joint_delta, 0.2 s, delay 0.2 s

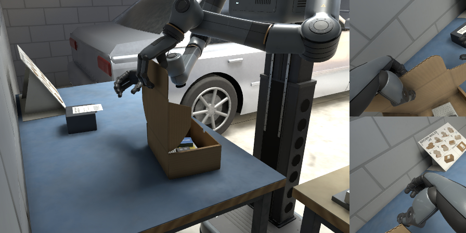R joints -1 31 -42 95 -56 -45 169, 573 -146 988, 77 49 -41, 54 -84 0, 51, tips 16 13 123, 27 81 125, 6 81 124, -16 82 121. L joints 36 38 -52 112 22 -78 56, 569 54 1063, 0 0 -100, -98 18 0, 18, tips 17 -28 123, 25 -64 124, 6 -62 125, -14 -60 121. Torso joints 829. Base. Camera 976 830 1306, -49 -79 -38, -85 53 -1

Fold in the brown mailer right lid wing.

R455468533519472530467501t500500500i501500499m500500500r500500500 L499500500500500501500488t500496500i500506500m500508500r500509499
